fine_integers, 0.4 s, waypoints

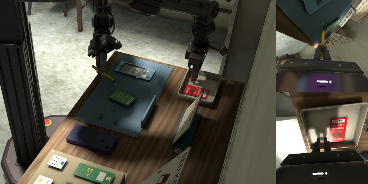R 573 -106 810, 0 0 -100, -37 -93 0, 11. L 224 -123 847, 1 -92 -39, 65 -29 70, 8. Base. Camera 292 -1293 1741, 5 76 -65, 100 -3 4
57320,-10637,80979,30850,-5893,-60,1143,22441,-12326,84708,18709,6976,-4515,829,0,0,0

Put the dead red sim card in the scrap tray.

57291,-10618,80019,30841,-5890,-73,2043,22444,-12330,84692,18708,6972,-4517,0,6,-8,-2
